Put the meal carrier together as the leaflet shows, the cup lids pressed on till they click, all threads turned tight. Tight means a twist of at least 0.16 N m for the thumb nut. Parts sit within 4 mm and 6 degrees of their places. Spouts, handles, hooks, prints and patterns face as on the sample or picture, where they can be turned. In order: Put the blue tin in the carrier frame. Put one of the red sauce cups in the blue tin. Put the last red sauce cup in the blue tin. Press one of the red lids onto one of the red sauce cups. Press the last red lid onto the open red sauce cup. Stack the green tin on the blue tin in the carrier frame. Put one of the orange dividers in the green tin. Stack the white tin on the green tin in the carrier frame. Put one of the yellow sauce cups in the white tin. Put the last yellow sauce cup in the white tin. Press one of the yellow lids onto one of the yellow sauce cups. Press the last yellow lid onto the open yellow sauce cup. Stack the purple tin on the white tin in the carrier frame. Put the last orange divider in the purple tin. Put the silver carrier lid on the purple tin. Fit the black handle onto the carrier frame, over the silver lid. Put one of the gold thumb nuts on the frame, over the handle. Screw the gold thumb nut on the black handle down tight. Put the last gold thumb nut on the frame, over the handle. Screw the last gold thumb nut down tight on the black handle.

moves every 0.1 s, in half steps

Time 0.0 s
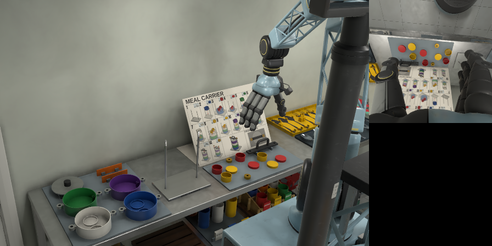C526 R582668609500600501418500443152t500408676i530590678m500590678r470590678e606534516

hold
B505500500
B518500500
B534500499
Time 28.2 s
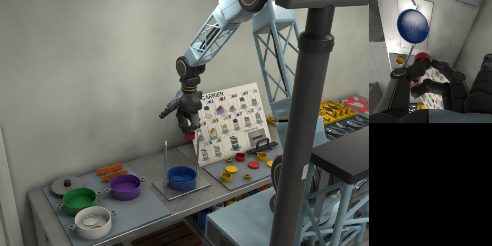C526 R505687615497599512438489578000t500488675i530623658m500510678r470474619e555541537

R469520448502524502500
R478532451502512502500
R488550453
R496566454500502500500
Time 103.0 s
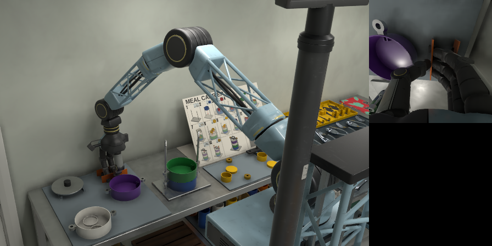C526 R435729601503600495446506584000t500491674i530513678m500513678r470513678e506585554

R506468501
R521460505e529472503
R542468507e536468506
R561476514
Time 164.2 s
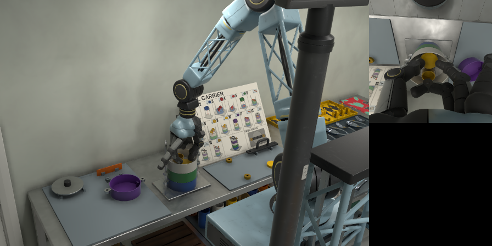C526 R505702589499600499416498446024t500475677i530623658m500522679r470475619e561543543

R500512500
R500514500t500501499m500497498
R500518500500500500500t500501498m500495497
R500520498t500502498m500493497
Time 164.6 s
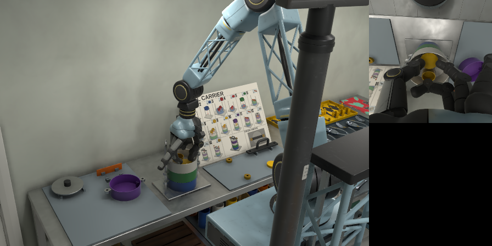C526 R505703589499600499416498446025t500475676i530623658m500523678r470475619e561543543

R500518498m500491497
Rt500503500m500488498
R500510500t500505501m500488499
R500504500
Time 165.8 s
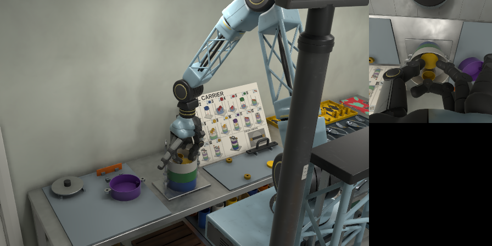C526 R505702589499600499416498446025t500475675i530623658m500524677r470475619e561543543

Rt500494499m500498498
Rt500489499m500499498
Rt500484499m500502499
Rt500492501m500504501
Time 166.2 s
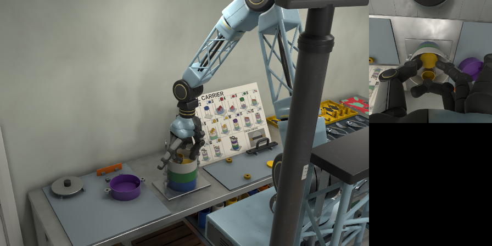C526 R505702589499600499416498446034t500466674i530623658m500523676r470475619e561543543

Rt500500501m500503502
Rt500504502m500502502
Rt500504501
hold
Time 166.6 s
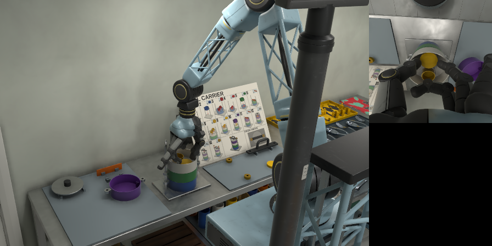C526 R505702589499600499416498446037t500466676i530623658m500526678r470475619e561543543

hold
Rt500501500
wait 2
R504482499
R508466499
R527460493
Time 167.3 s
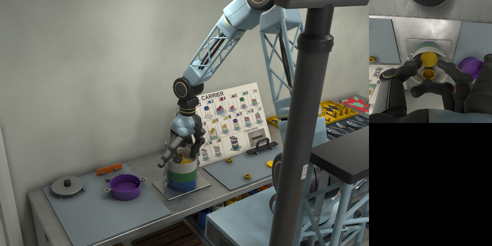C526 R506699589498600499416498446036t500467676i530623658m500526678r470475619e563541540

R549470490
R567480491
R578488493500502500500
R582498502500512500500
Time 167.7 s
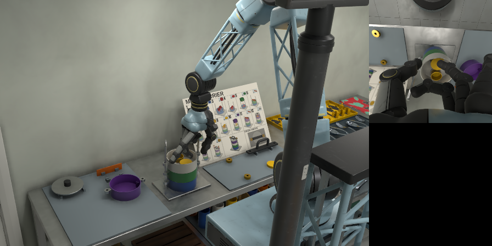C526 R518694587498600499416498446036t500467676i530623658m500526678r470475619e570536534

R580506517500522498500
R578516531500532498500
R576522542500536498500
R577524546500540500500
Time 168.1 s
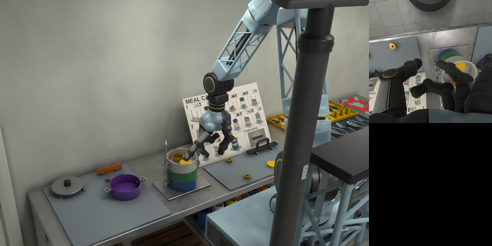C526 R534697592499600500407499464036t500467676i530623658m500526678r470475619e575536535

R577524548500540500500
R577524548500540498500
R577526548500540498500
R577526548502540498500
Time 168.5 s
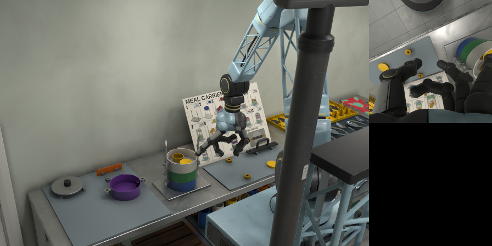C526 R549702602499600499400499491036t500467676i530623658m500526678r470475619e579539541

R577524548502540498500
R575524546500540498500
R575524548500540498500
R577524548502538500500
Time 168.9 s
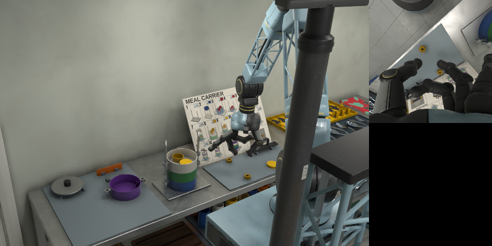C526 R565707612499600499402499519036t500467676i530623658m500526678r470475619e583543548

R577524548502538500500
R577524548502540498500
R575524550500540498500
R575524548500540498500
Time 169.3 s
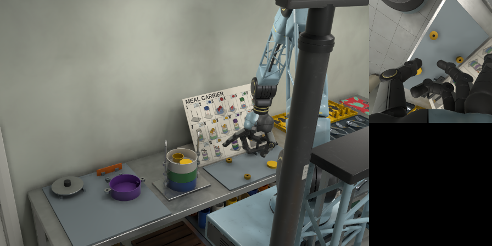C526 R580712622500600500411500545036t500467676i530623658m500526678r470475619e587549555

R574524544500538500500
R568522541502534498500
R557520537502530498500
R543514527502522498500
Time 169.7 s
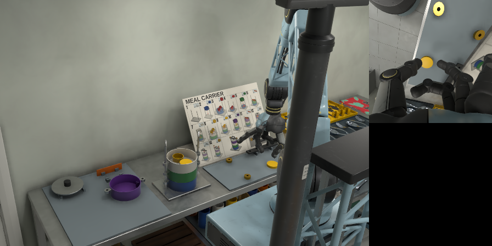C526 R594716630500600500424500566036t500467676i530623658m500526678r470475619e591554561

R532510519500516500500
R525508514500514500500
R518510511500512500500
R514518510
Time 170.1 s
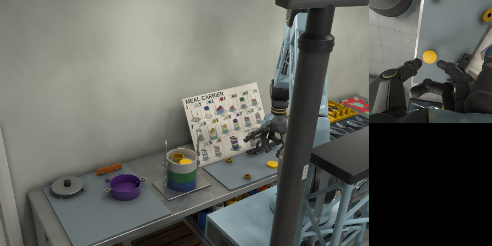C526 R599718633500600499432500573036t500467676i530623658m500526678r470475619e593557564

R509520507502504500500
R504516501
hold
hold
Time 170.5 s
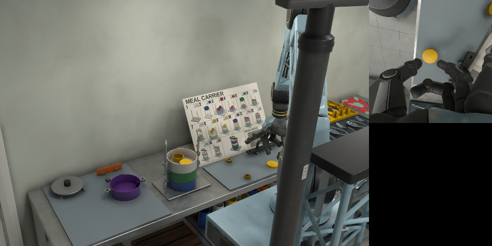C526 R601721634500600500433500575036t500467676i530623658m500526678r470475619e594559566

hold
hold
Rm500502500
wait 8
R500508502
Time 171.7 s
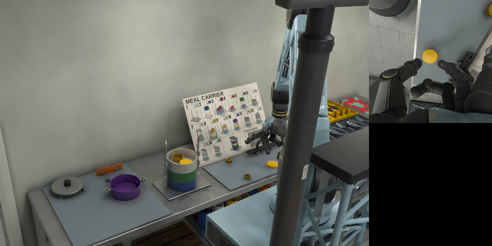C526 R601721634500600500433500575038t500467676i530623658m500528678r470475619e594559566

R499518504
R499532504
R498536502
R498532500
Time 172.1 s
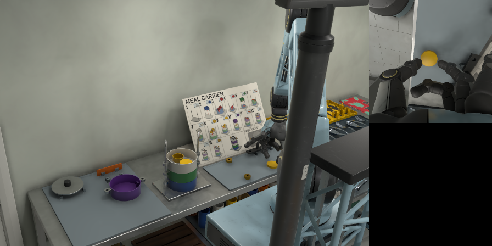C526 R600727635500600500433500575038t500467676i530623658m500528678r470475619e594563569

R498522500
R500512500
R500504500
hold
hold
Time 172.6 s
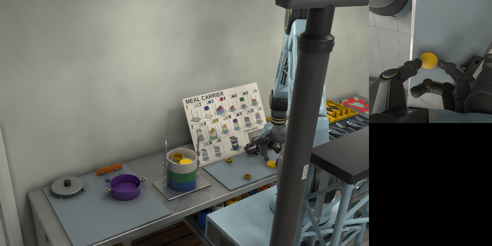C526 R600730635500600500433500574038t500467676i530623658m500528678r470475619e594565571

hold
hold
hold
Rt500508500m500492500
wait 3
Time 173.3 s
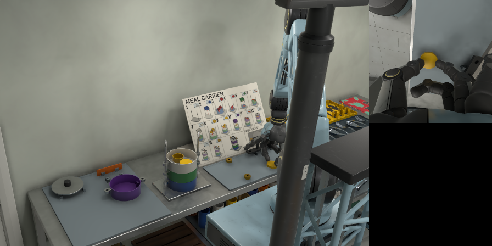C526 R600730635500600500433500574025t500474676i530623658m500522678r470475619e594565571

Rt500503500
Rt500504500m500497499
Rt500506500m500495499
Rt500506499m500494498
Rt500507499m500492498
R500500500t500507498m500490497
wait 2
R498482498
R493464497
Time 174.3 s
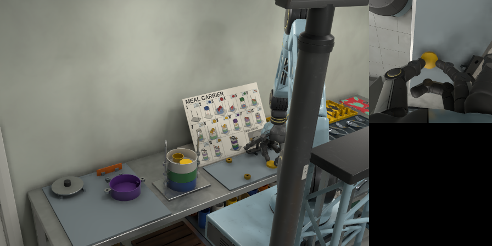C526 R600729635500600500433500575025t500475677i530623658m500523679r470475619e594564570

R479452495500510500500
R463456494500522500500
R444460493500532498500
R434462491500538498500
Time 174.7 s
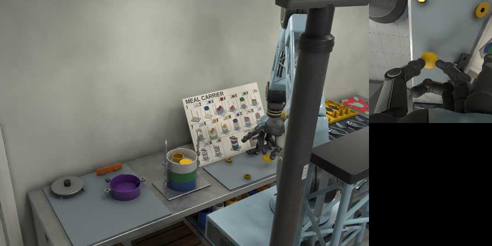C526 R594720634500600500443500582025t500475677i530623658m500523679r470475619e588558565

R427462488500540500500
R427462488498540500500
R429462488498540500500
R427462488500540500500
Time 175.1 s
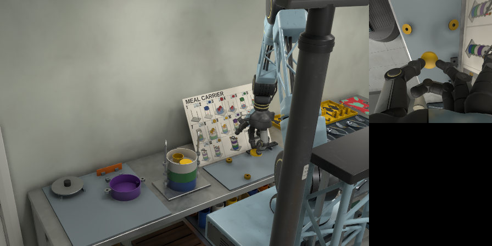C526 R579712631500600500469500595025t500475677i530623658m500523679r470475619e575553559

R429464488500540498500
R429462488500540498500
R427462488498540500500
R427462488500540500500
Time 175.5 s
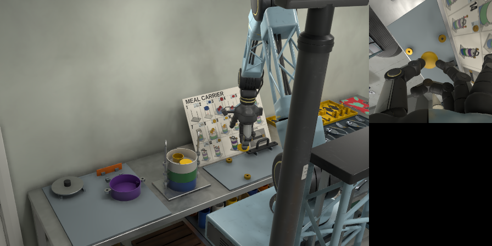C526 R564705629500600500497500600025t500475677i530623658m500523679r470475619e564549553

R429462488500540500500
R427464488500540500500
R429462490500540500500
R429462490500540500500
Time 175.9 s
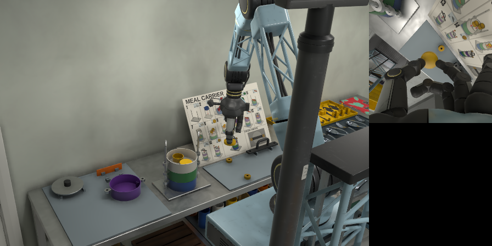C526 R550697627500600500525500597025t500475677i530623658m500523679r470475619e555546545

R427462488498540500500
R427464488500540500500
R429462490500540498500
R427462488500540498500
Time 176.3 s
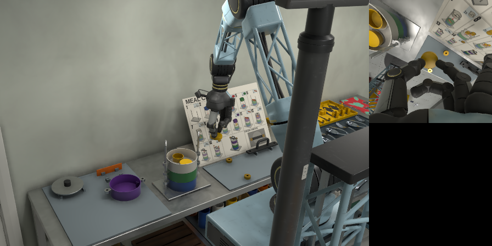C526 R535689624500600500551500586025t500475677i530623658m500523679r470475619e546544538

R427462488500540500500
R429466488500540500500
R435470487500538500500
R441476486500534500500
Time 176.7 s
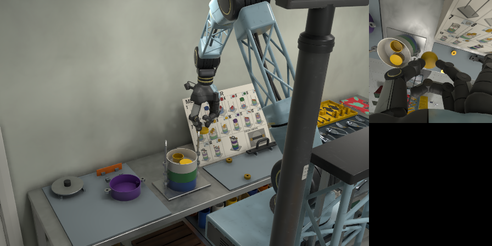C526 R521682621500600500573500569025t500475677i530623658m500523679r470475619e539543532

R451486486500530500500
R463492484500524500500
R464502478500516500500
R459508471500510500500
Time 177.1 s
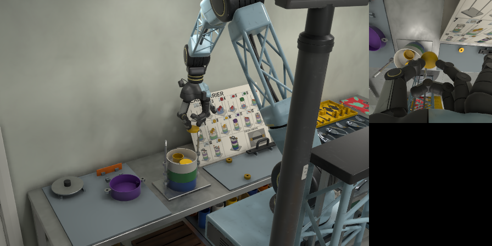C526 R512680618500600500584500555025t500475677i530623658m500523679r470475619e535543528

R456522457
R454536447
R458544442
R462544446
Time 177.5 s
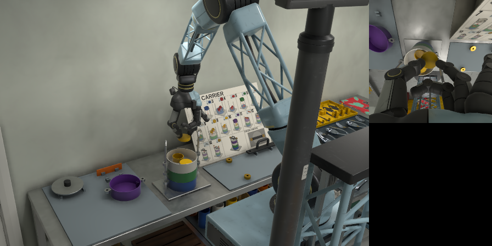C526 R503687608500600500585500553025t500475677i530623658m500523679r470475619e531544524

R470536456
R481526469
R489512484
hold
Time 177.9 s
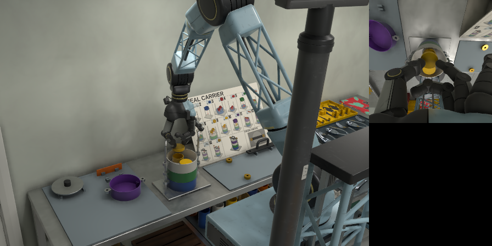C526 R499692601500600500585500553025t500475677i530623658m500523679r470475619e528544522

hold
R502498502
hold
hold
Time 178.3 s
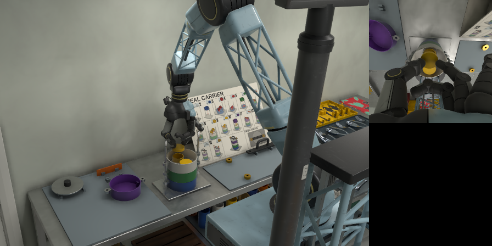C526 R499692601500600500585500553025t500475677i530623658m500523679r470475619e528544522

hold
R500514498503500495500
R497528496507500493500
R495536495507500491500
R495530497507500491500
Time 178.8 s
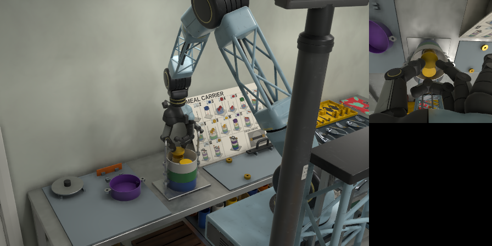C526 R498697601504600503585495553025t500475677i530623658m500523679r470475619e524546522

R500520500
R500512498
R502508500
hold
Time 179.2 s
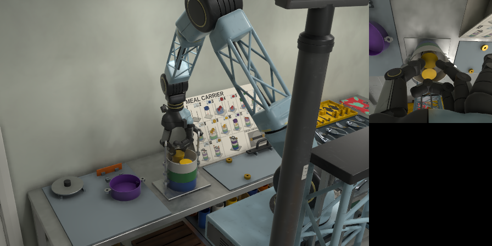C526 R498700601507600505584492553025t500475677i530623658m500523679r470475619e521548522

R502502502
R504502501
R505502503500500502500
R502502502499500504500
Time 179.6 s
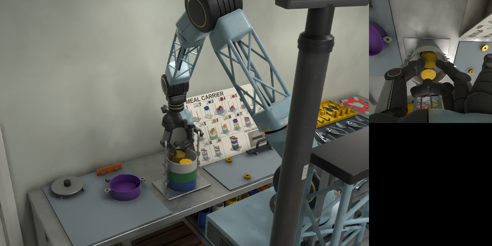C526 R499700601506600505584492553025t500475677i530623658m500523679r470475619e521548522

R502502502497500507500
R502504502495500507500
R502504500495500507500
R502504500495500507500
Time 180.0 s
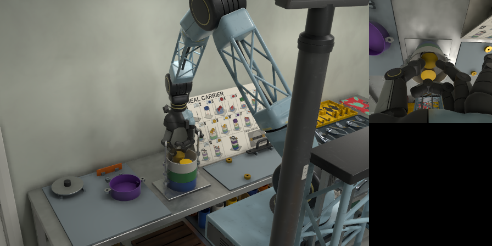C526 R499701601502600502585497553025t500475677i530623658m500523679r470475619e524548525

hold
hold
hold
R500502500
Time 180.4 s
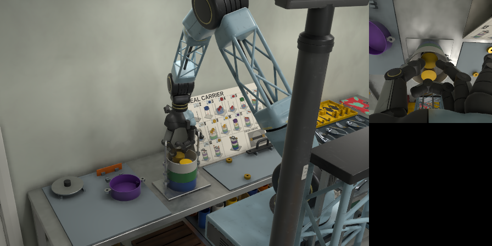C526 R499701601500600501585499553025t500475677i530623658m500523679r470475619e525548527

hold
R500506500
R500508500
R500512500
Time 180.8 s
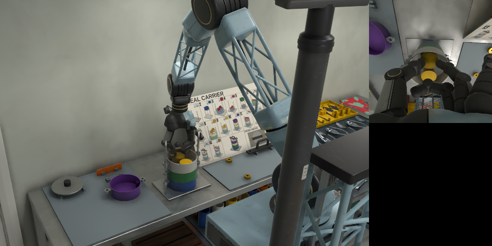C526 R499702601500600501585500553025t500475677i530623658m500523679r470475619e525548527

R500514500t500500499m500497499
R500516500t500500498m500495498
R500518500t500501498m500493498
R500518500t500502498m500491498
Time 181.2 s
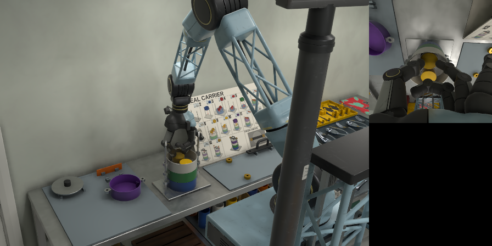C526 R499703602500600501585500553025t500474675i530623658m500522678r470475619e525548528

R500516498t500503499m500490498
R500510498t500505500m500488498
R500504498
R500498498
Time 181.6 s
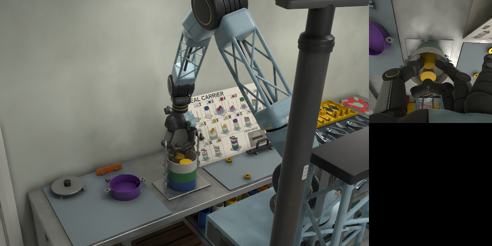C526 R499703602500600501585499553025t500473676i530623658m500521678r470475619e525548527

R498494498
R498494498t500503500m500499499
Rt500505499m500499498
Rt500507499m500499497
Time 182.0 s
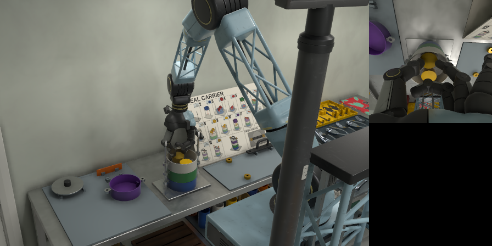C526 R499702601500600501585499553025t500474676i530623658m500522679r470475619e525548527

Rt500508498m500497497
Rt500508498m500494497
Rm500490498
Rt500492499m500496498
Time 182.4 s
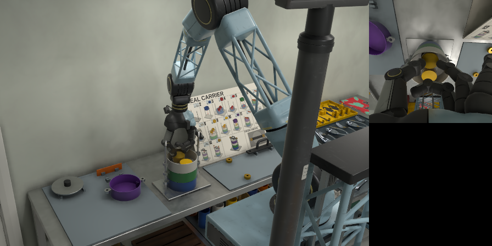C526 R499702601500600501585499553025t500476676i530623658m500525678r470475619e525548527

Rt500484498m500497498
Rt500484498m500500498
Rt500489499m500504500
Rt500500501m500504502
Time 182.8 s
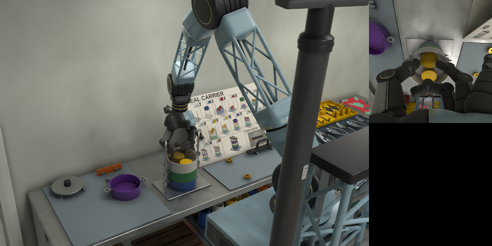C526 R499702601500600501585499553038t500462674i530623658m500523676r470475619e525548527

Rt500506502m500503502
Rt500509502
Rt500505501
Rt500501500
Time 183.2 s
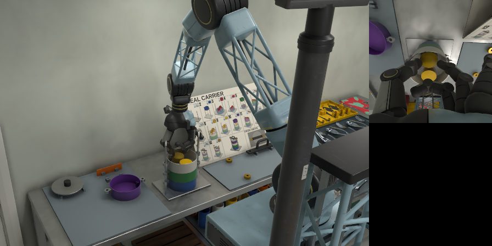C526 R499702601500600501585499553035t500468676i530623658m500526678r470475619e525548527

hold
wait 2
R498480500
R492464501
R473460507
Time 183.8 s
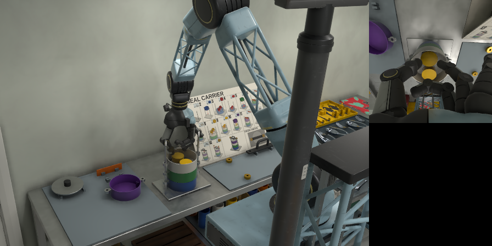C526 R499698601500600501585499553036t500467676i530623658m500526678r470475619e526547525

R449470511
R425484511
R416494506500498500500
R417506492500488500500
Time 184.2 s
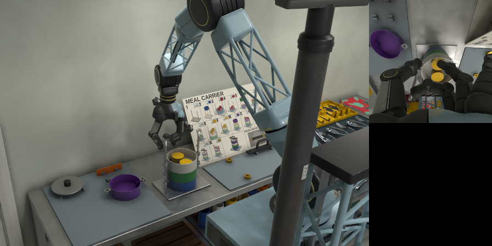C526 R486694603500600501584499554036t500467676i530623658m500526678r470475619e521549524

R425518478500474500500
R431528465500464500500
R434534456500460502500
R433538451498460502500
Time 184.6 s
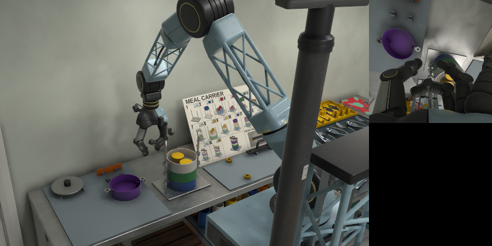C526 R471699597500600501571499571036t500467676i530623658m500526678r470475619e515553523

R432538449498458500500
R432538449498458500500
R433538451500460502500
R444534457500466502500
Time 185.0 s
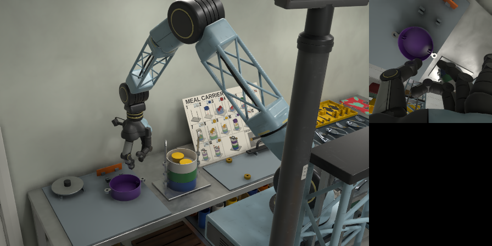C526 R457707587500600500548500588036t500467676i530623658m500526678r470475619e509557523

R453528463500470500500
R465520473498478500500
R474518480498484500500
R486520490500492502500
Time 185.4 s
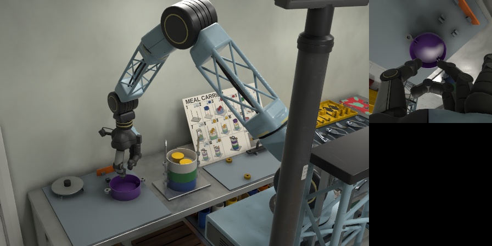C526 R450712581501600500532500595036t500467676i530623658m500526678r470475619e505560523

R493524493500496502500
R497518496
hold
R500500502500500500500
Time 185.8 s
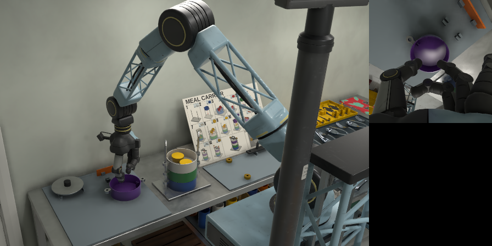C526 R448715580500600500531500595036t500467676i530623658m500526678r470475619e504562524

hold
hold
Rt500474500m500515501
Rt500470501m500519503
